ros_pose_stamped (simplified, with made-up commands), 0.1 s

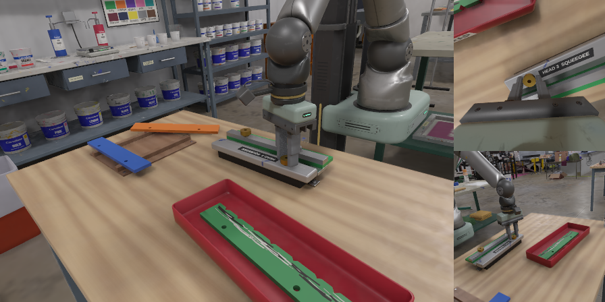R 32 -516 56, 0 -1 -100, -94 35 0, 27. Base. Camera 329 -962 341, -65 61 -44, 71 70 -9
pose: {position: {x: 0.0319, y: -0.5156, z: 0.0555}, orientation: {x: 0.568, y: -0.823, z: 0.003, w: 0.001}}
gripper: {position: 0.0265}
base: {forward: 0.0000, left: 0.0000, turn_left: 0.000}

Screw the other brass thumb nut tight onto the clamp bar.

pose: {position: {x: 0.0322, y: -0.5134, z: 0.0775}, orientation: {x: 0.568, y: -0.823, z: 0.003, w: 0.001}}
gripper: {position: 0.0168}
base: {forward: -0.0001, left: 0.0000, turn_left: 0.000}
